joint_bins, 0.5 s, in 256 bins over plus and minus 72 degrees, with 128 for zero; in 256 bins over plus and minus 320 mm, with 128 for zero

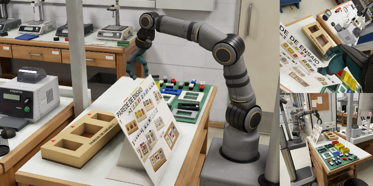R joints -54 14 -71 79 18 79 -17, 462 -16 310, -34 -2 -94, 94 2 -34, 40, tips 13 13 105, 18 65 105, 3 66 105. Torso joints 587. Base. Camera 12 1274 793, 31 -87 -38, -94 -33 0

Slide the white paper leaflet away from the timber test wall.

128 136 134 121 131 130 137 128 128 128 128 128 128 128 128 128 128 128 128 128 128
